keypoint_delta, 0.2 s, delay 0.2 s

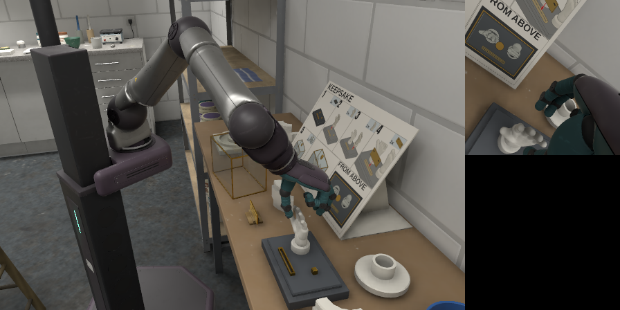R 132 429 601, 0 100 2, 98 -1 22, 48, tips 15 16 124, 24 78 126, 6 78 126, -10 40 66, -21 39 59. Base. Camera 562, -2 45 90, 100 3 0

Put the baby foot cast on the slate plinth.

R498459541494500504505501495t500500500i500500500m500500500r500500500l500500500
